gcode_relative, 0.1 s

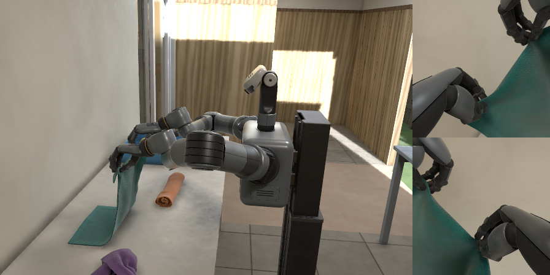R 556 -75 1116, 45 0 -89, 86 27 43, 0, tips 17 43 121, 25 59 125, 6 57 125, -13 51 121. L 559 100 1099, 44 0 -90, -86 27 -43, 1, tips 18 -44 121, 25 -61 124, 6 -62 125, -13 -55 121. Base. Camera 143 1263 1605, 9 -95 -30, -99 -11 3

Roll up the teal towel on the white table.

T1 G91 G1 X-9.7 Y-0.1 Z-9.5 A-0.1 B1.0 C0.0 S0.0
T2 G91 G1 X-8.9 Y0.4 Z-10.0 A0.0 B1.0 C0.0 S0.0
